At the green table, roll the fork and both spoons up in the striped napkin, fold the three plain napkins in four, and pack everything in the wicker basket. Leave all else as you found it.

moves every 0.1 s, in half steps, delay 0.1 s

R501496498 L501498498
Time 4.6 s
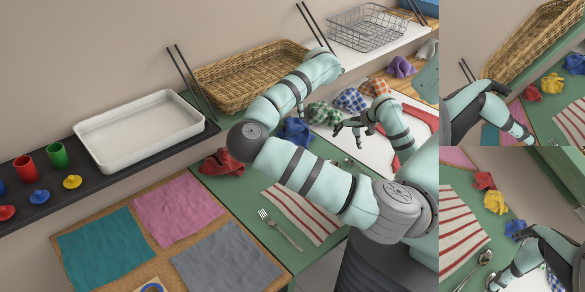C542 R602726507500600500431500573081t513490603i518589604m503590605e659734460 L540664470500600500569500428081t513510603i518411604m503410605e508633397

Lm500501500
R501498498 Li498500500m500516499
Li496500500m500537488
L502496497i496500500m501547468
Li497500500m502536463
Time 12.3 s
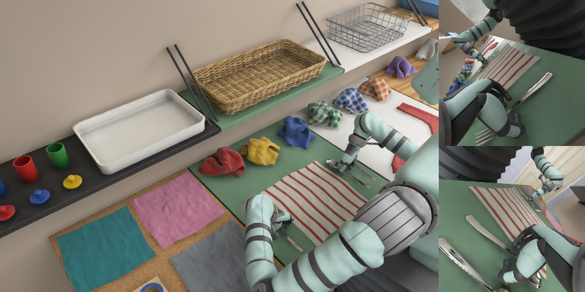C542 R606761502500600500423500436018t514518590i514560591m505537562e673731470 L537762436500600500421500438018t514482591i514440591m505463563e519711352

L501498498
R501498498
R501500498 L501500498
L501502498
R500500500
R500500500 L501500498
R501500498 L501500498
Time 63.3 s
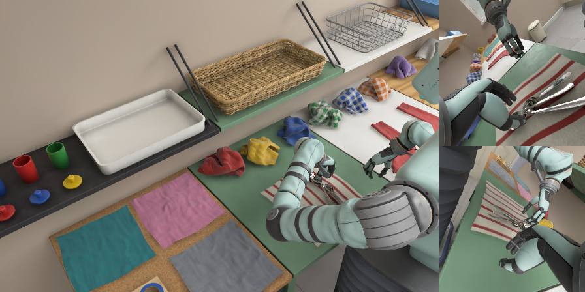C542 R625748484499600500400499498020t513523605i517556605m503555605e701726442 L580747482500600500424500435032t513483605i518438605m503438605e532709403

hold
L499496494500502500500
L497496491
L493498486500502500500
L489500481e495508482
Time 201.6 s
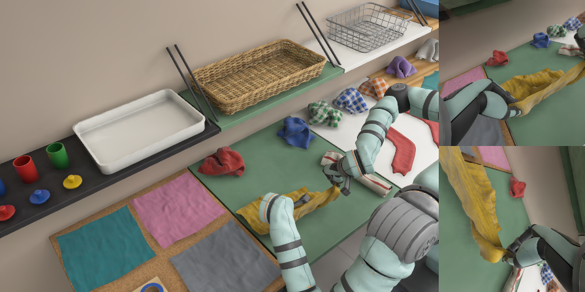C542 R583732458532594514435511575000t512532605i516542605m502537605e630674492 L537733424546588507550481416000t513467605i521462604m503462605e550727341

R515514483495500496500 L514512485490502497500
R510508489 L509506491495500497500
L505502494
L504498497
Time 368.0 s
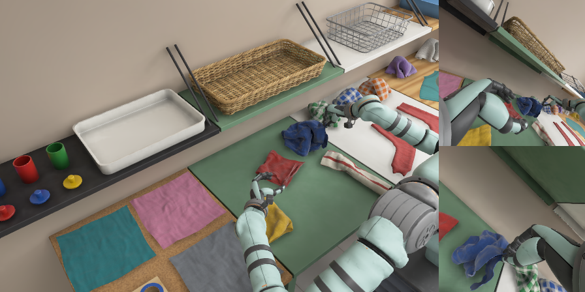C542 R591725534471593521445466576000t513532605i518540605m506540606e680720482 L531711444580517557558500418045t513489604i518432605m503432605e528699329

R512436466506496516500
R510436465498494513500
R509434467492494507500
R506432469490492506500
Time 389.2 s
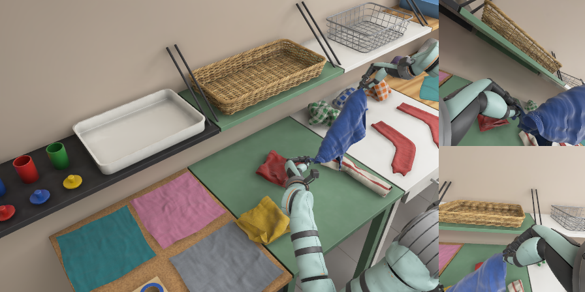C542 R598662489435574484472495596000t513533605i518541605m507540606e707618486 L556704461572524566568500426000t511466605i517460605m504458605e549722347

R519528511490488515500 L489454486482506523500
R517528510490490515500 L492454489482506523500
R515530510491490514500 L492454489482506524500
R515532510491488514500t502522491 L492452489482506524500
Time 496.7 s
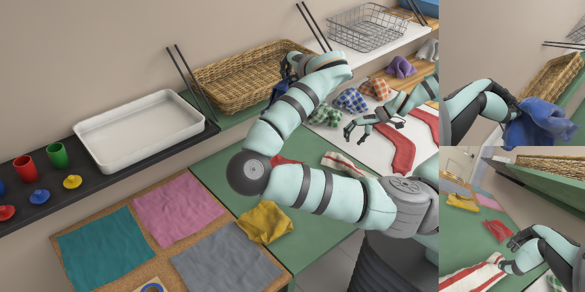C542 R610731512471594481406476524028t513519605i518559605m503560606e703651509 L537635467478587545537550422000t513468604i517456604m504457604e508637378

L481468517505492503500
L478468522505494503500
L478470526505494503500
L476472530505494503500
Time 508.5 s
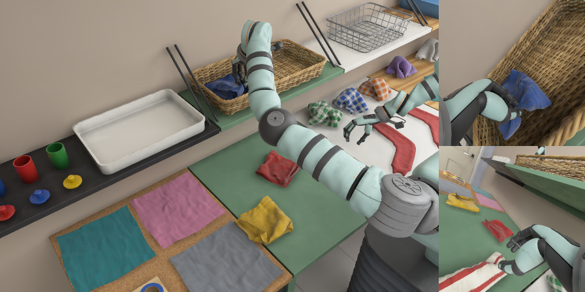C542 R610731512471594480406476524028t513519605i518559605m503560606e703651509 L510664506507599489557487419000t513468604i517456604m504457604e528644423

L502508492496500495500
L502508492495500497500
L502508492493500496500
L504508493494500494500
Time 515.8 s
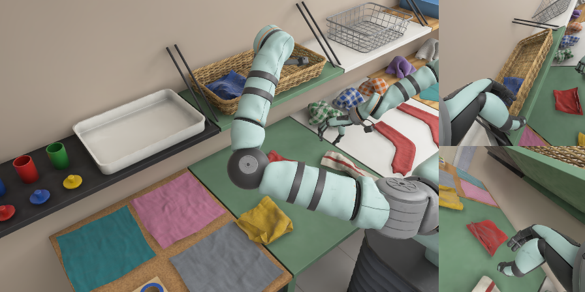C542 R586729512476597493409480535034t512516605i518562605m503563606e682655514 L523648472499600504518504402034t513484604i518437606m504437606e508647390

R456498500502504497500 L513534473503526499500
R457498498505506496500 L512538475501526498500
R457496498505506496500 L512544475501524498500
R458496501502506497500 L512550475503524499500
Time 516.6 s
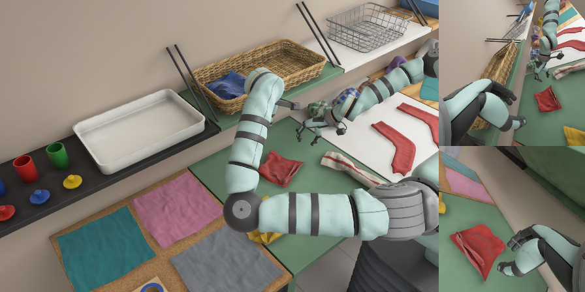C542 R567730513482598498411484542034t512516605i518562605m503563606e661656513 L527667461502600508480508402034t513484604i518437606m504437606e506667377

R463500500502506497500 L512556484502524501500e511558488
R465500501502506497500 L511554485503524499500
R469500501504504498500 L511550488500524500500
R471498502502504497500 L513548489497522501500
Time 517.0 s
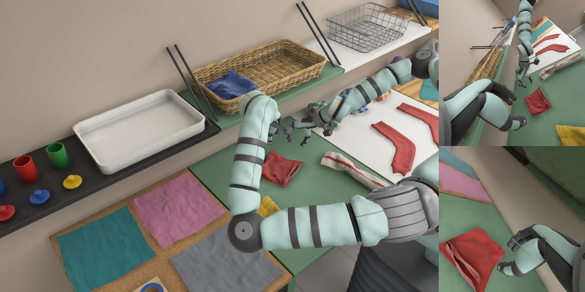C542 R557731513485599501412486545034t512516605i518562605m503563606e648655509 L529682458504599510460510409034t513484604i518437606m504437606e509682373

R471498502 L512546491496522502500
R471500502501502498500 L512546491498522503500
R473502503502502497500 L512548491498520503500
R473500503502502497500 L511548493496520502500e514534504
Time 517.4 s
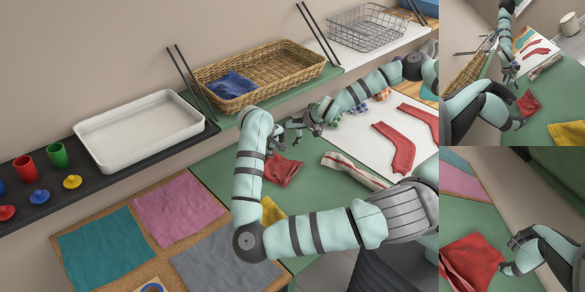C542 R550732514488599502412488547034t512516605i518562605m503563606e640655505 L532694456504600507445508417034t513484604i518437606m504437606e511689372

R476500502502502497500 L509548492496522502500e515532506
R477502503 L511550493496522502500e515528506
R477502503501502498500 L512550495495520504500e515526506
R477502503499504497500 L512550495497520505500
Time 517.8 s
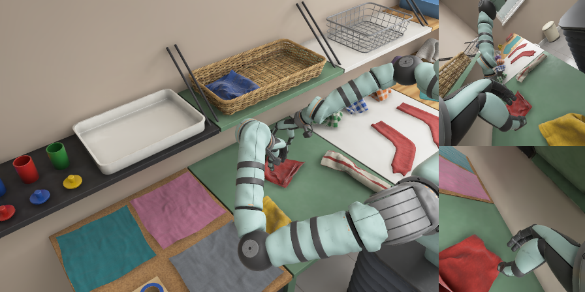C542 R544733515490599503413490548034t512516605i518562605m503563606e634656501 L533705454503600504432505427034t513484604i518437606m504437606e514695372

R478502501499504497500 L512550495498522503500
R480502502502502497500 L509550496496522502500
R483502502 L508544498496518502500
R488502500501502498500 L507538500498514503500
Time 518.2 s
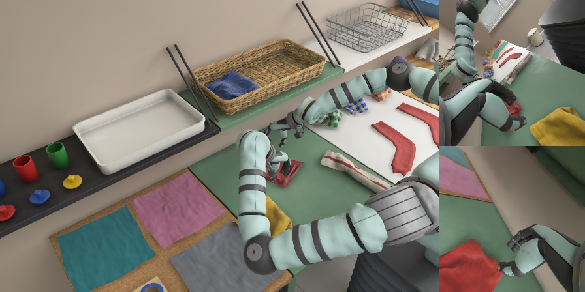C542 R539734516493600503414493550034t512516605i518562605m503563606e628659497 L535717453501600501421502439034t513484604i518437606m504437606e517700373

R493500500 L507526500499512502500
R497498501 L507514500499508502500
L504504500
hold
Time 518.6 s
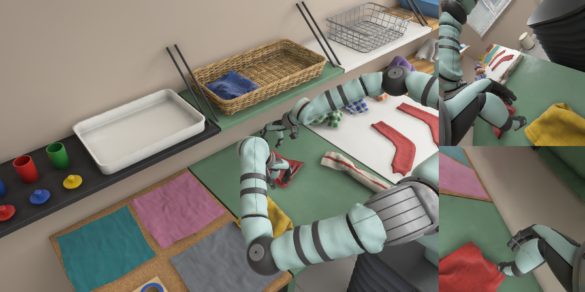C542 R536734516494600503414493550034t512516605i518562605m503563606e626660496 L536723453500600500416500445034t513484604i518437606m504437606e519702374

hold
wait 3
R507496500 L503494502
hold
L503496502
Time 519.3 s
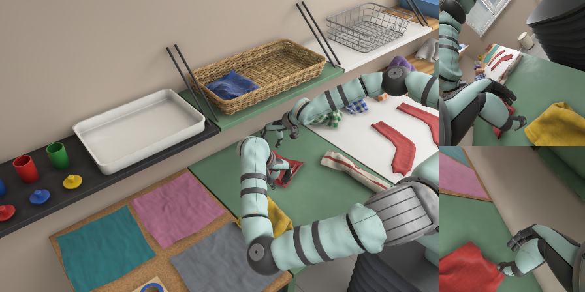C542 R537734516494600503414493550034t512516605i518562605m503563606e627660496 L536723454500600500416500445034t513484604i518437606m504437606e518702375

hold
hold
R504500498 L503500499
R504514498e510546510 L503512499498500499500e480490495
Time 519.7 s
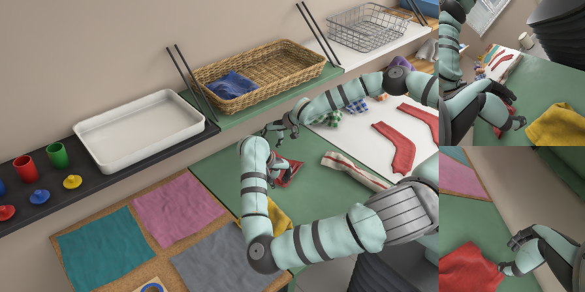C542 R537735516494600503414493550034t512516605i518562605m503563606e627660496 L536723454500600500416500445034t513484604i518437606m504437606e519702375

R504534498498500499500e519588523 L503530499e461484491
R503548502e520606525 L502544501e459494490
R501550503e518608522 L501548503e466502494
R503544499e516604516 L502544501e471508497
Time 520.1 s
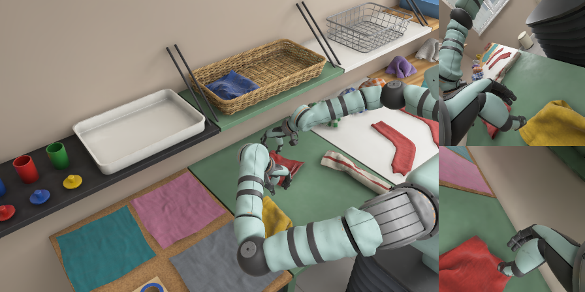C542 R537745516495600502414494550034t512516605i518562605m503563606e631681501 L536733454500600499416500445034t513484604i518437606m504437606e511700372

R504530498e514596515 L504532498e475508499
R504512498503500502500e513586514 L505516496e474504501
R503496499e507558504 L504500498502500501500e483494502
Re500524496
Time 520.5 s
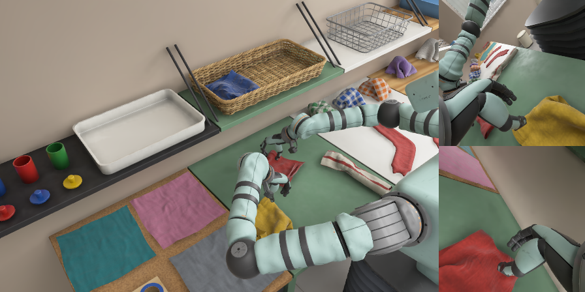C542 R537750516494600503414493551034t512516605i518562605m503563606e634696504 L536739454500600499416499445034t513484604i518437606m504437606e506701372

hold
hold
R504500498
R502502501
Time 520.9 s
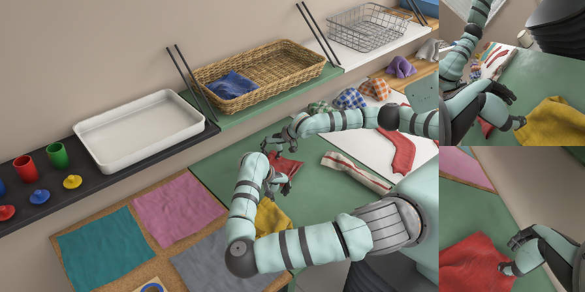C542 R537749516494600504414493550034t512516605i518562605m503563606e634699504 L536738454500600500416500445034t513484604i518437606m504437606e505700372

R497504501498500499500
R493510500496500495500
R490516501495500493500
R490522501495500493500 L501496498
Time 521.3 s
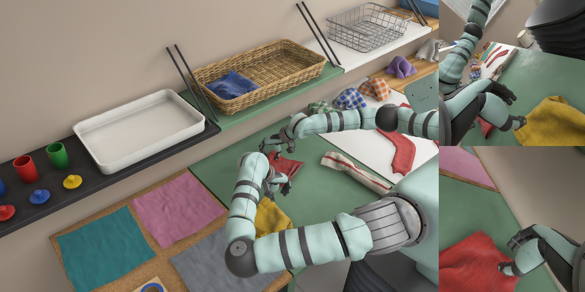C542 R536751517497600502414496550034t512516605i518562605m503563606e632699502 L536738454500600500416500445034t513484604i518437606m504437606e505700372

R495526501497502494500
R500524500498502496500
R503520499
R505512499
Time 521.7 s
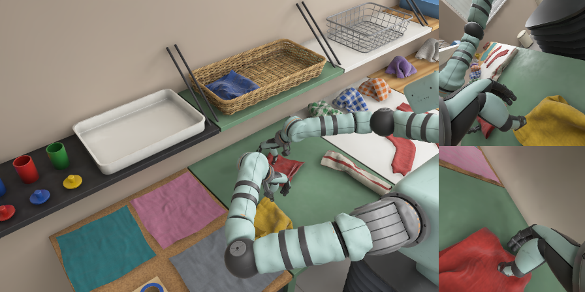C542 R534757517501600499414502551034t512516605i518562605m503563606e627700498 L536738454500600500416500445034t513484604i518437606m504437606e505700372

R505504499500500500500
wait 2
L503498499
R503498499
R503500499
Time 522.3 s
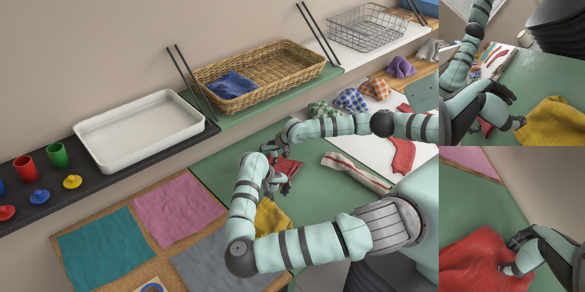C542 R534759517501600499414502551034t512516605i518562605m503563606e627701497 L536738454500600500416500445034t513484604i518437606m504437606e505700372

R504502498
R504504498
R503504499
R503504499
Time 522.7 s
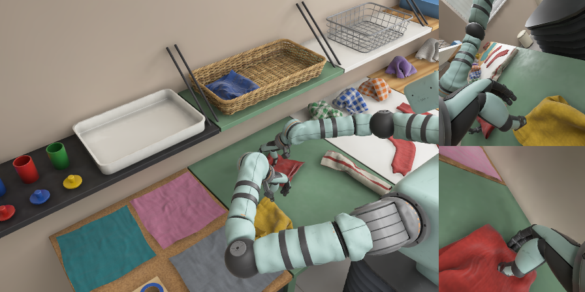C542 R534760517501600499414502551034t512516604i518562605m503563605e627702497 L536738454500600500416500445034t513484604i518437606m504437606e505700372

hold
Rt501500500
hold
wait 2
R505504499502500504500
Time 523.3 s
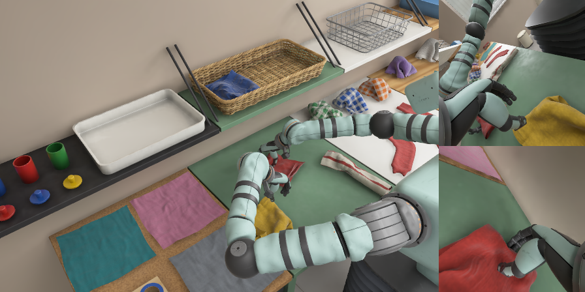C542 R534760517501600499414502551034t512516604i518562605m503562605e626702497 L536738454500600500416500445034t513484604i518437606m504437606e505700372

R505504499507500508500
R505504499
Rt502500501
hold
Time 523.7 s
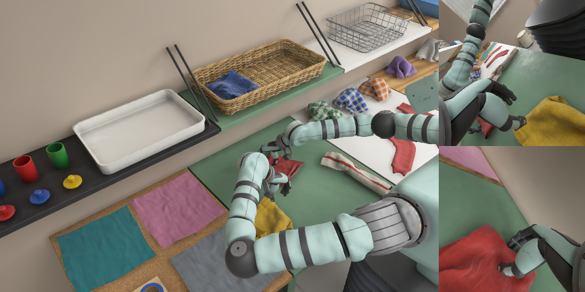C542 R534760517498600501414497551034t512516604i518562605m503563605e628703498 L536738454500600500416500445034t513484604i518437606m504437606e505700372

hold
Rt501501500i500499500m500498500
R505506499t501505500i500495500m500495500
R505504499t500505500m500495500
R506504497t500505500i500495500m500494500
R506504497t500505500i500495500m500494500
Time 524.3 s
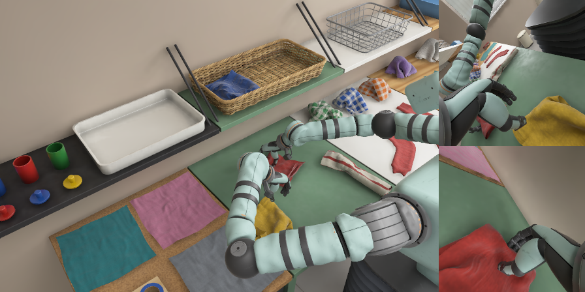C542 R535760517498600501414498551027t512518605i518558605m503558606e629703498 L536738454500600500416500445034t513484604i518437606m504437606e505700372

R508504498t501506500i500495500m500494500
Rt501506500i500494500m500494500
R507504500t501506500i500494500m500494500
Rt500506500i500494500m500494500
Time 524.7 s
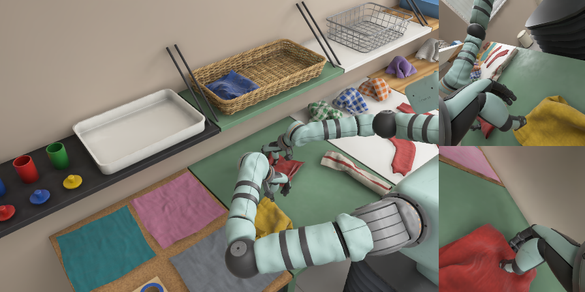C542 R535760516498600501414497551018t512522605i518553606m504552606e630703499 L536738454500600500416500445034t513484604i518437606m504437606e505700372

R506506497t500507500i500494500m500494500
R506504497t500503499i500494499m500493499
R508504498502498501500i500494499m500493499
Ri500494499m500493499
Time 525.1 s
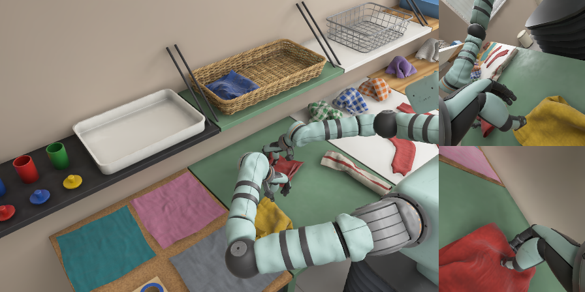C542 R536760516498600501414497551007t512526605i518546606m503545606e631703499 L536738454500600500416500445034t513484604i518437606m504437606e505700372

R506504497
R508504498i500495499m500495499
R508504498i500498499m500498499
Rt501508498i499495498m501496498
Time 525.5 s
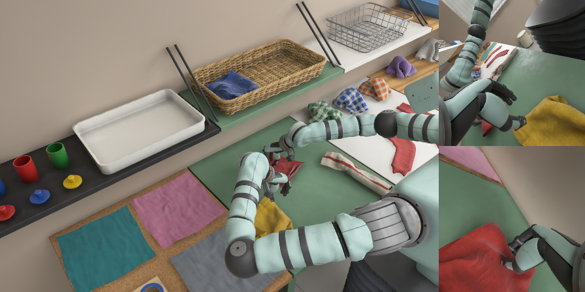C542 R537760515497600502414497550003t512526604i518542605m503541606e632704500 L536738454500600500416500445034t513484604i518437606m504437606e505700372

Rt502515496i498491497m501493497
Rt502519494i498490496m501492496
hold
hold
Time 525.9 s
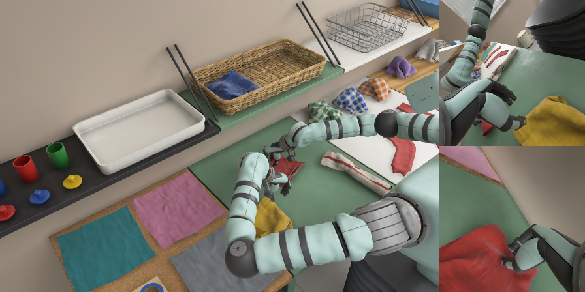C542 R537760515497600502414497550001t512527604i516541605m504539606e632704500 L536738454500600500416500445034t513484604i518437606m504437606e505700372

hold
R504500500
R504494500
R505484499499502502500
R506472497
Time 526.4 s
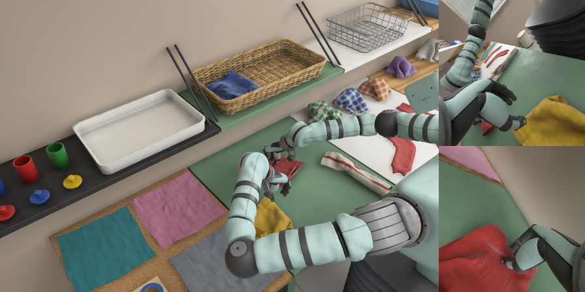C542 R537759515497600502414497550000t512527604i514540605m504539606e632704500 L536738454500600500416500445034t513484604i518437606m504437606e505700372

R507464495
R510460494
R511462493500502500500
R514464492
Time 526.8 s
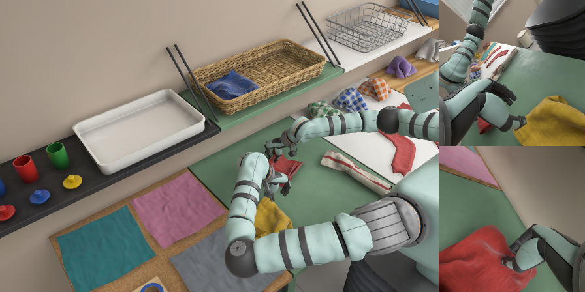C542 R538752514497600502414496551000t512527604i514540605m504539606e635701503 L536738454500600500416500445034t513484604i518437606m504437606e505700372

R517462491498502499500
R518462489
R520464489500502500500
R521466487500504500500
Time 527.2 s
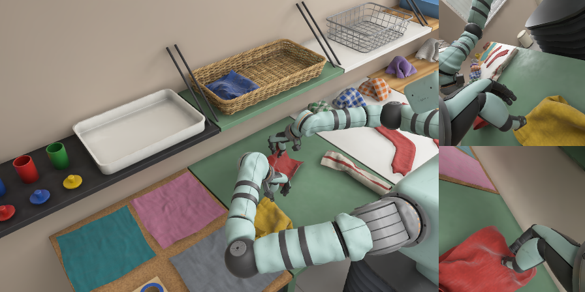C542 R541744513497600501415497553000t512527604i514540605m504539606e638698506 L536738454500600500416500445034t513484604i518437606m504437606e505700372

R523468488
R521468487500502500500
R524468486502504501500
R525470485e515484511
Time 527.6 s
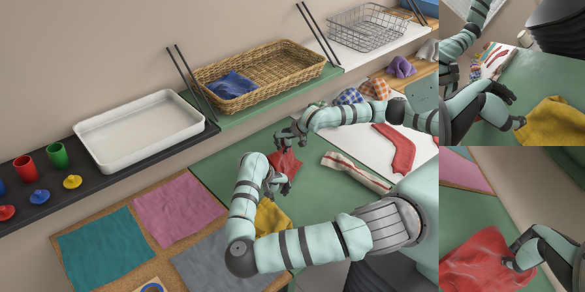C542 R545738510497600502416496554000t512527604i514540605m504539606e641697508 L536738454500600500416500445034t513484604i518437606m504437606e505700372

R525472485499504502500
R525470485499504502500
R525472485502504501500
R527472486502504501500
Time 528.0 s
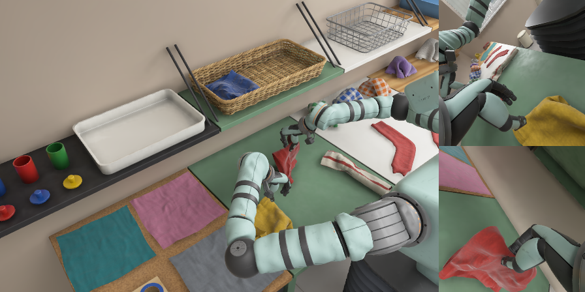C542 R550732507495600502418495557000t512527604i514540605m504539606e645694511 L536738454500600500416500445034t513484604i518437606m504437606e506700372

R528472484501504503500
R528472484501504503500
R528474484502506501500
R528474484502506501500
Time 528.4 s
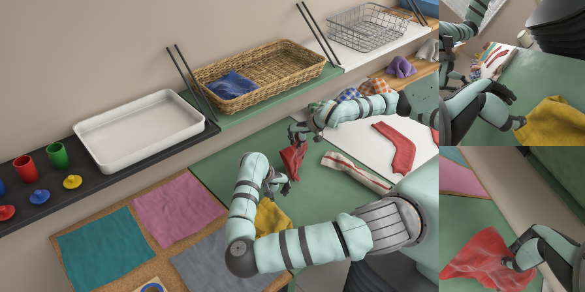C542 R557726503493600504420492560000t512527604i514540605m504539606e649691513 L536738454500600500416500445034t513484604i518437606m504437606e506700372

R528474484501506503500
R528474484502508504500
R530474485503508502500
R530474485503506502500
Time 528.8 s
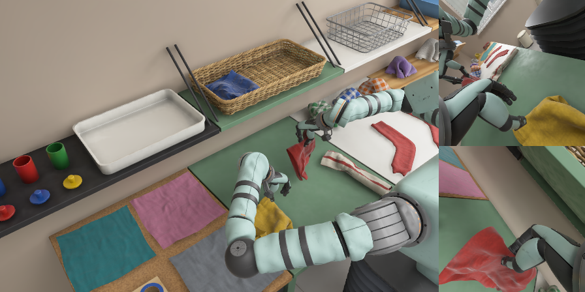C542 R562721500492599506423490563000t511527604i514540605m504539606e651689514 L536738454500600500416500445034t513484604i518437606m504437606e506700372

R526476487502506504500
R522480490501506503500
R517486491502504501500
R510490494
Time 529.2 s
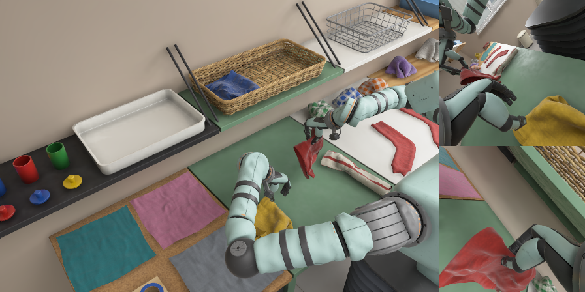C542 R567716498489599508427487567000t511527604i514540605m504539606e654686516 L536738454500600500416500445034t513484604i518437606m504437606e506700372

R506494497
hold
hold
hold
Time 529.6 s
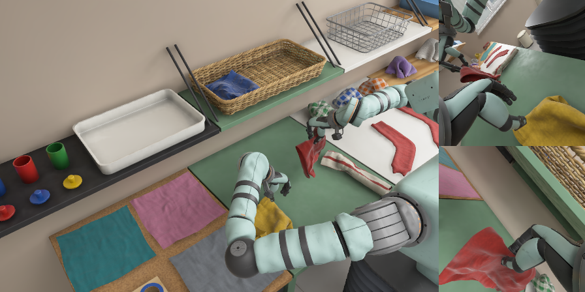C542 R568716497490599509427486567000t511527604i514540605m504539606e654685516 L536738454500600500416500445034t513484604i518437606m504437606e506700372

hold
hold
R501496498
hold
hold
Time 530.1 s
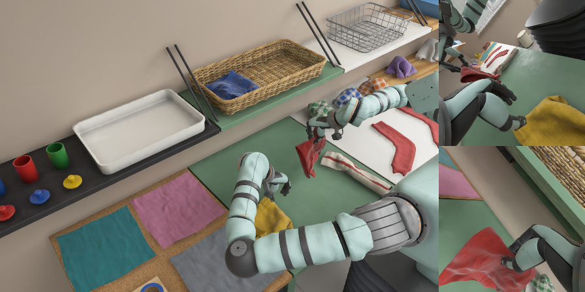C542 R568716497490599509427486567000t511527604i514540605m504539606e654685516 L536738454500600500416500445034t513484604i518437606m504437606e506700372

hold
hold
R503488499e499490497 L503488499e499488502
R503470499502502501500e504474493 L503470499502500501500e502464501
R504454498e508460486 L504454498e505446499
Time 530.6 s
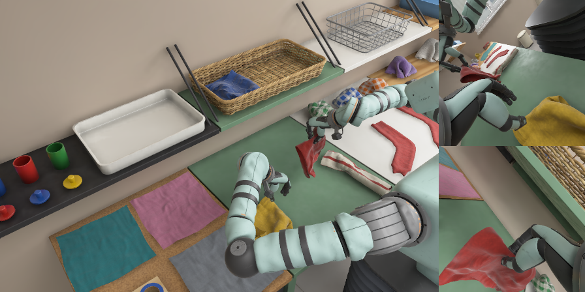C542 R568714497490599509427486567000t511527604i514540605m504539606e654682515 L536736454500600500416500445034t513484604i518437606m504437606e505696371

R505446496e509454484 L505446496e509442501
R504448498e509458484 L504448498e508446502
R502458501e507466483 L502456501e509452505
R499472502e507474483 L501470503e511460504
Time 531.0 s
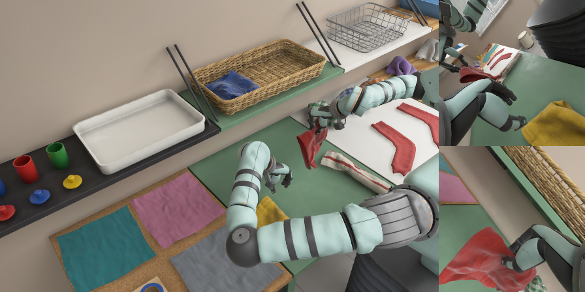C542 R568704497489599510428485568000t511527604i514540605m504539606e655674513 L536726453499600501416500445034t513484604i518437606m504437606e507686371

R500488500e505492487 L502488501498500499500e509478505
R502498501498500499500
hold
L500496500
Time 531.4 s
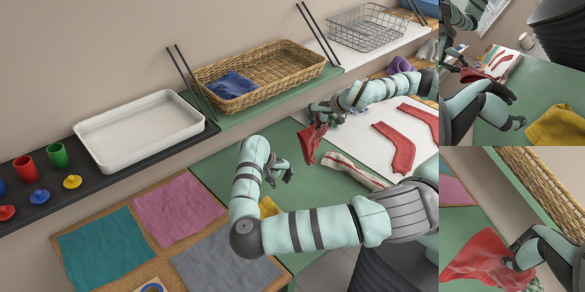C542 R568701497490599509428487568000t511527604i514540605m504539606e656671510 L536723454500600500416500445034t513484604i518437606m504437606e508680371

hold
hold
R506490497501500503500
R506484497
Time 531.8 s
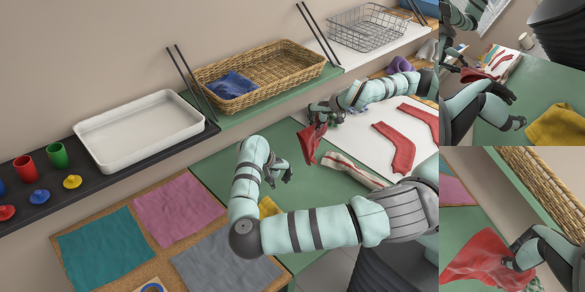C542 R568701497490599509428487568000t511527604i514540605m504539606e656671510 L536723454500600500416500445034t513484604i518437606m504437606e508680371

R511474497502502501500
R513466498503502502500
R515458497504504505500
R516454496504504505500
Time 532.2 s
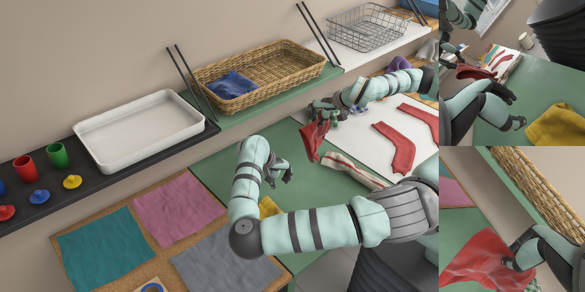C542 R569696497488599510429484568000t511527604i514540605m504539606e657668511 L536723454500600500416500445034t513484604i518437606m504437606e508680371

R515450497505504503500
R515450497505504503500
R513450498502504504500
R513452498502504504500
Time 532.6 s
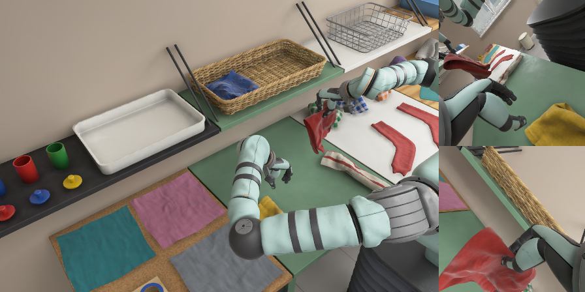C542 R572685496485598515431479570000t511527604i514540605m504539606e658660512 L536723454500600500416500445034t513484604i518437606m504437606e508680371

R512450500504504505500
R512450500505504503500
R512452500505504503500
R511452502504504505500
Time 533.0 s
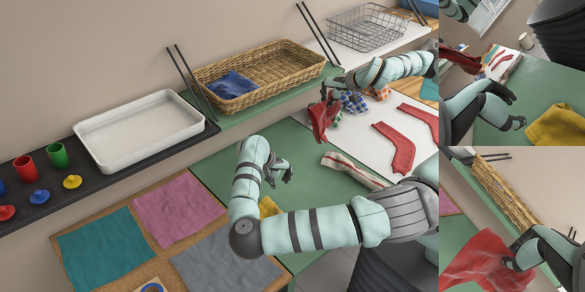C542 R574676497483597517434476571000t511527604i514540605m504539606e659654512 L536723454500600500416500445034t513484604i518437606m504437606e508680371

R509450501502504504500
R508450502503504502500
R507448504505504503500
R505448503504504505500
